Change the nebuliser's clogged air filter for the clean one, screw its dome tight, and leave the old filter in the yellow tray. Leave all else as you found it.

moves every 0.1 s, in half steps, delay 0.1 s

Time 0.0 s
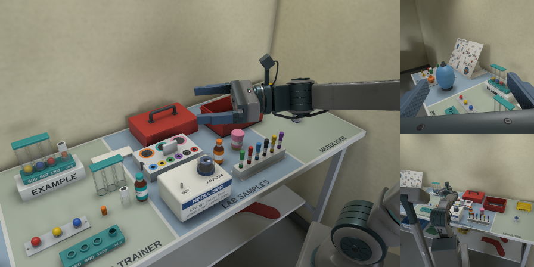C535 R493591400400507495495498600110e616564347

hold
R496506501501500496500
R493516504501498491500
R488532508503496482500
R483548512506496473500
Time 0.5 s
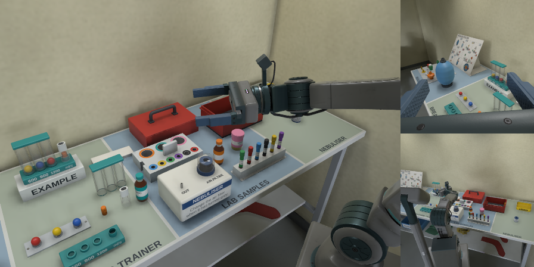C535 R491596401402517494493497600110e614563348

R478566517507494462500
R478584524509492453500
R482592531511492446500
R492592534513490441500
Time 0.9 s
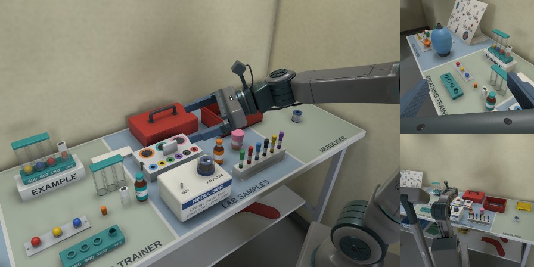C535 R487611405412546491487494599110e603560355

R501588537513490440500
R513582542512490438500
R522570545512490438500
R532560549513490440500
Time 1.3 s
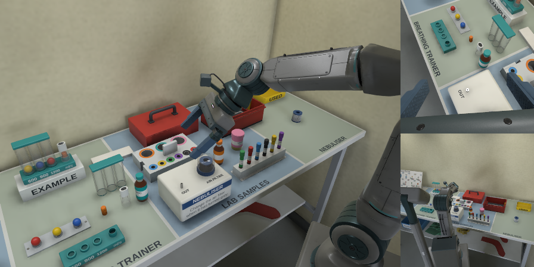C535 R489629414442581491476494597110e589559365

R537550553513490440500
R542540554513490441500
R540534548513492448500
R536532541510494457500
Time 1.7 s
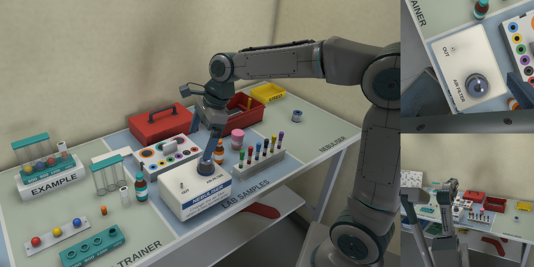C535 R498638425481598496467497594110e578560375

R526528532507494467500
R520526523506496477500
R512522513504498486500
R506518505
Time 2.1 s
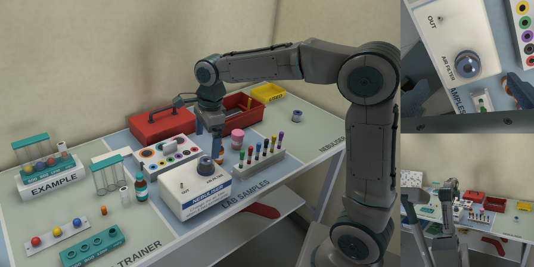C535 R502643430500600500464500593110e572562380

R501512502
R500506500
hold
hold
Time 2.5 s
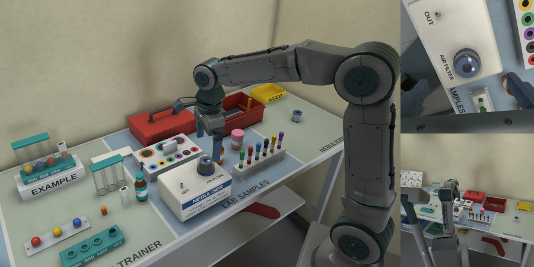C535 R502645430500600500464500593110e571562380

R502512499500514500482
R504528499500532500461
R504546499500552500500
R504560499498562501489
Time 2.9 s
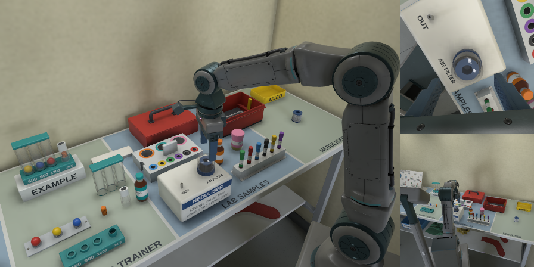C535 R503651430500600500485500599071e570563381

R501562498498556501500
R499554498500542500500
R499536498500524500500
R500520500
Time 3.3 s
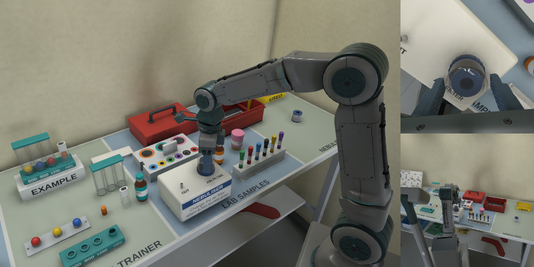C535 R503662430500600500517500598063e566564383

R500508500
R500502500500500500478
R500500500
R500500500
